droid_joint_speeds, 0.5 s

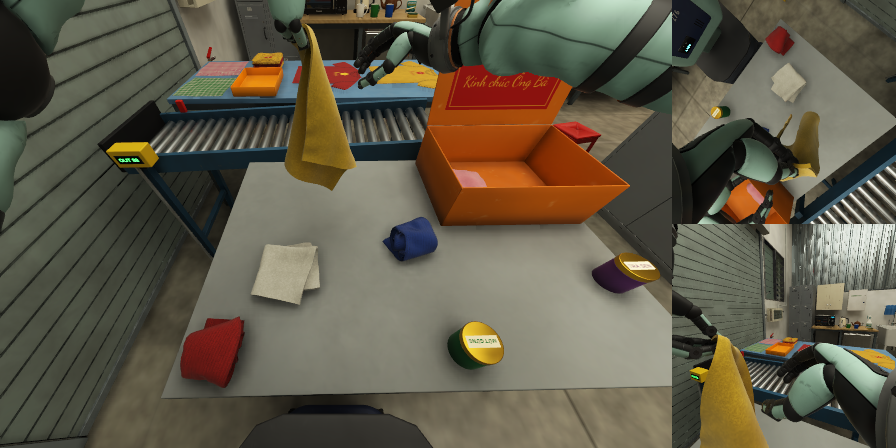R joints 112 67 -75 96 95 -34 85, 637 -44 348, 11 77 -62, 97 5 24, 34, tips 13 16 105, 18 63 105, 4 63 105. L joints 129 35 -64 51 146 -133 -79, 629 57 396, 76 -5 -64, 64 13 76, 0, tips 11 -32 105, 18 -39 104, 3 -40 106. Torso joints 149. Base. Head 0 36. Camera 213 -1 473, 64 0 -77, 0 -100 0

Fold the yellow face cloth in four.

[0.00, 0.00, 0.00, 0.00, 0.00, 0.00, 0.00, 0.58, 0.000, 0.000, 0.000, 0.000, 0.000, 0.000, 0.000, 0.000, 0.000, 0.00, 0.00, 0.00, 0.00, 0.00, 0.00, 0.00, 1.00, 0.000, 0.000, 0.000, 0.000, 0.000, 0.000, 0.000, 0.000, 0.000, 0.000, 0.000, 0.000, 0.000, 0.00, 0.00]
